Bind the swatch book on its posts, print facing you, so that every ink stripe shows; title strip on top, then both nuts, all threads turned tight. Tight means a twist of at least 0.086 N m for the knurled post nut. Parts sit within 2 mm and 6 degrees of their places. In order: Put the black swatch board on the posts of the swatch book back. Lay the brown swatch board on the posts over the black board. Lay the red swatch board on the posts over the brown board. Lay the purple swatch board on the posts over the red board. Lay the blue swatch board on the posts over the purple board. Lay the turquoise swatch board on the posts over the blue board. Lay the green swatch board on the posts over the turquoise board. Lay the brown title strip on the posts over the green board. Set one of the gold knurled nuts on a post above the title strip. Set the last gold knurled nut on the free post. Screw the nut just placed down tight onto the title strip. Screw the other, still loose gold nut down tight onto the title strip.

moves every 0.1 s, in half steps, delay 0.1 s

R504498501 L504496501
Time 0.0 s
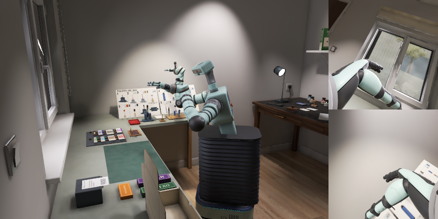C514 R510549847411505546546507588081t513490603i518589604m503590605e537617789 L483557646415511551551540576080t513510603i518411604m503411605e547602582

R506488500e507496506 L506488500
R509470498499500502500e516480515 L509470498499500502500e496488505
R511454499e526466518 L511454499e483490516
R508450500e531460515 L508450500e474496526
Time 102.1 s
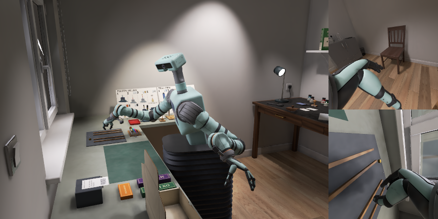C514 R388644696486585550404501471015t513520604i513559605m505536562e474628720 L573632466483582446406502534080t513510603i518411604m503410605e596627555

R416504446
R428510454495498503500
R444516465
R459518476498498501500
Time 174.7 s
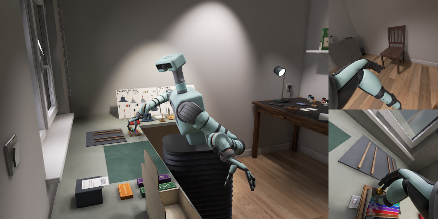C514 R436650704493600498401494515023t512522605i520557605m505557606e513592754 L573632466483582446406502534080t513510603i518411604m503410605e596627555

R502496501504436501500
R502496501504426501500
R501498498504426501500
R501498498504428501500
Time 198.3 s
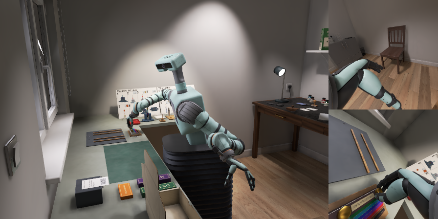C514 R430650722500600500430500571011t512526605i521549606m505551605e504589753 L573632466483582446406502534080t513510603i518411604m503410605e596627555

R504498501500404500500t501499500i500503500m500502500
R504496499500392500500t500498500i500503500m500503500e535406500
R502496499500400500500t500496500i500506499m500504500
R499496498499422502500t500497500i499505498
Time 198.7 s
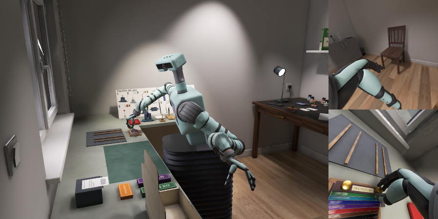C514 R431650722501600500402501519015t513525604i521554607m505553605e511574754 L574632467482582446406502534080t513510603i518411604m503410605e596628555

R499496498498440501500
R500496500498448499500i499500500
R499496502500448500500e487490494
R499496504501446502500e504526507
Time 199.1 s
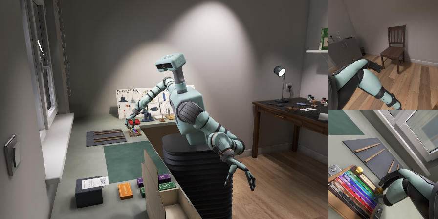C514 R431650722501600500405501468022t513523604i520558605m505556605e509564751 L573632467483582446406502534080t513510603i518411604m503410605e596628555

R500494500499442502500i500499500e518564518
R501496496498440499500
R503498497499428498500
R503496497500408500500
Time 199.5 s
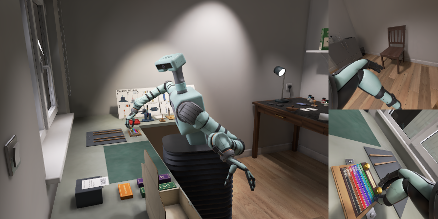C514 R431650723500600501432501427021t513522604i520556605m505556605e510581754 L573631467483582446406502534080t513510603i518411604m503410605e596628555

R501496496500396500500
R501498498501394498500
R500496500501392498500
R502496501502392499500
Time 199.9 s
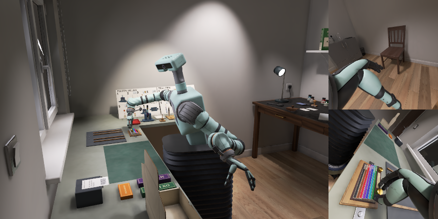C514 R431650722500600499494499400021t513522604i520556605m505556605e500594751 L573631467483582446406502534080t513510603i518411604m503410605e596628555

R502496501504422501500
R502494501502468499500
R504494501502494499500
hold
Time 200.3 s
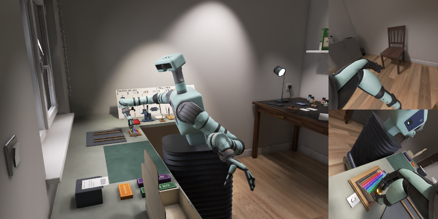C514 R430650722500600499549500413021t513522604i520556605m505556605e488598746 L573632466483582446406502534080t513510603i518411604m503410605e596628555

hold
hold
Rt500503500i500496500m500497500
R502498501t500505500i500495500m500495500
Ri500495500
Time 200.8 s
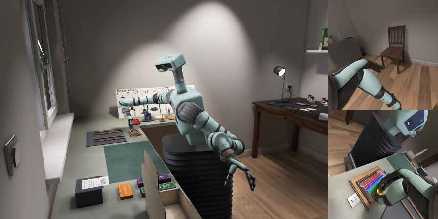C514 R431650722500600500549500413018t513524604i520555605m505555605e488597746 L573631467483582446406502534080t513510603i518411604m503410605e596628555

R502498499t500505500i500495500m500495500
Rt500499500i500495500m500495500
R502498499500508500500t500499500i500494500m500497500
R502498499500546500500t500505499i499498499m500499499
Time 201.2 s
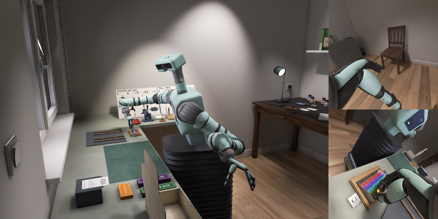C514 R431650722500600500548500412012t513526605i520550606m505550606e488598746 L573631467483582446406502534080t513510603i518411604m503410605e596628555

R502498501500586500500t501511497i499498498m500498498
R501496502500604500500t502515496i499498498m500497498
R502496501499608502500i499496499m500496498
R502496499499608502500t503511497i499495499m500494498e571430522
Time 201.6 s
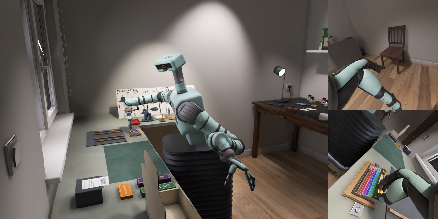C514 R431650722501600501495501400010t512527604i520550605m505550605e499594751 L573631467483582446406502534080t513510603i518411604m503410605e596628555

R502496501501604502500i499494498
R500496500501588502500m500494497
R502496501499570502500
R502496501499564502500e487414482
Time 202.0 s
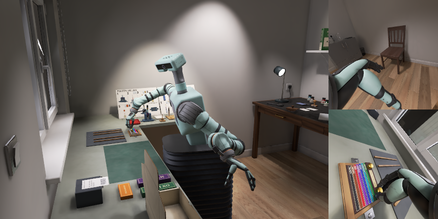C514 R431650722501600501428502431010t513528604i521550606m505551605e510576754 L573632466483582446406502534080t513510603i518411604m503410605e596628555

R503498497499558502500
R504498495498552501500
R503498497498550499500e509510505
R502496499500552500500e514530510
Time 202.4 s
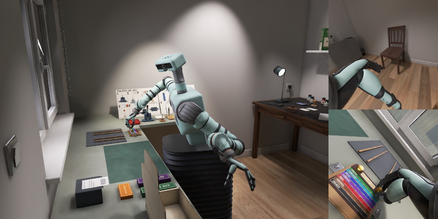C514 R431650722501600500405501469010t513529604i521550605m505551605e508564751 L573632466483582446406502534080t513510603i518411604m503410605e596628555

R501496498502562501500e515546515
R502498501502584501500
R502498501501602502500
R500496500501608502500
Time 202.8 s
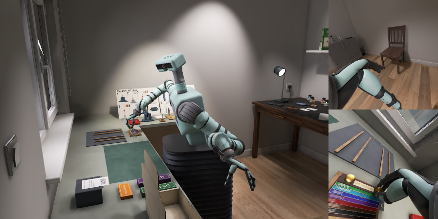C514 R431650722501600500402501519009t513529604i521551606m506550605e510573753 L573632467483582446406502534080t513510603i518411604m503410605e596628555

R499496498501588502500t500506498i499495498m500497499
R499496496502546501500t500501500i500499500m500501500
R501496498501498498500t500500499i500501500
R504496501501444498500t500499500i500502500m500502500
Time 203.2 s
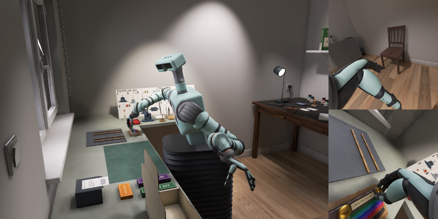C514 R431650722500600500431500572010t513527605i521551605m506550605e503589753 L573632467483582446406502534080t513510603i518411604m503410605e596628555

R504496501500406500500t500499500i500503500m500502500
R502496501500392500500t500498500i500503500m500503500e530392496
R501496496500398500500t500497500i500504500m500503500
R499496496498422501500i500503500e499448489
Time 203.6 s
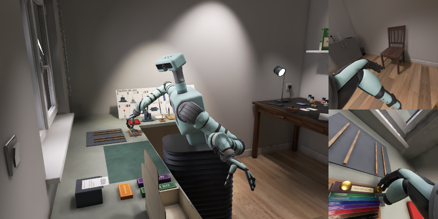C514 R431650723501600501401501511016t513525604i521555606m505553605e509568753 L574632467482582446406502534080t513510603i518411604m503410605e596628555

R499496498498442501500
R500496500499450502500
R502498501500450500500i499500500m500501500e489492495
R499496502500448500500t500499500i499499500e494506500
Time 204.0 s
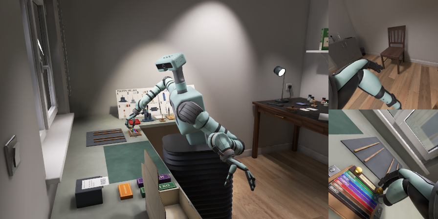C514 R431650722501600501404501471020t513523604i521557606m505555605e508563751 L573632467483582446406502534080t513510603i518411604m503410605e596628555

R498494501500448500500e505536512
R501494498498446501500e516564517
R504496495498440499500
R503498497500424500500
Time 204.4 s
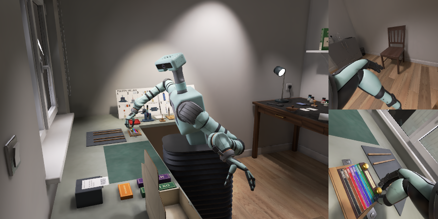C514 R431650722500600500423500436021t513523604i520556606m506556605e509571753 L573632466483582446406502534080t513510603i518411604m503410605e596628555

R501496498500404500500
R501498498501394498500
R501496498501392498500t500503500i500496500m500498501
R502496499502392499500t500505500i500494500m500496501
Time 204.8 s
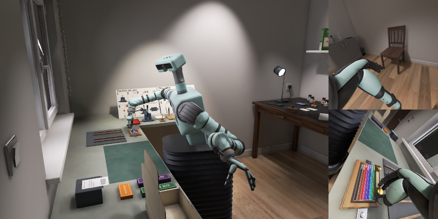C514 R431650722500600500482500402021t513523604i520556606m505556605e502591752 L573631467483582446406502534080t513510603i518411604m503410605e596628555

R502496501502400501500i500494499m500495500
R502496501502440499500t500499500i500493500m500494500
R502496501i500494500m500494500
Ri499500500m500495500
